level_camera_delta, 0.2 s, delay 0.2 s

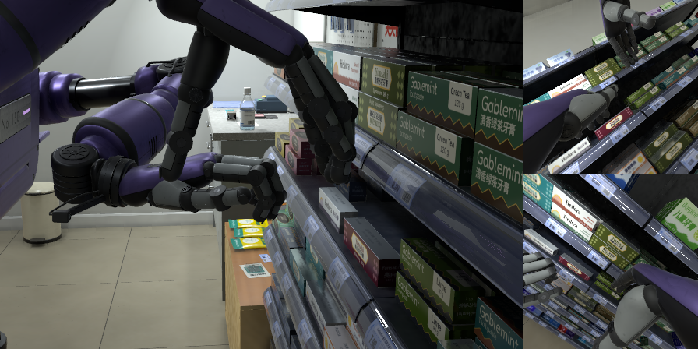R -11 173 791, 0 100 0, 99 0 11, 168, tips 26 -18 216, 37 182 218, 7 183 219, -22 184 213, -49 181 180. L -22 369 1031, 70 70 -15, -69 71 12, 0, tips 113 -167 139, 40 -141 183, 9 -147 194, -23 -137 185, -56 -120 160. Camera 1459, 0 23 97, 100 -1 0

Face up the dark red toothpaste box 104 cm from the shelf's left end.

done
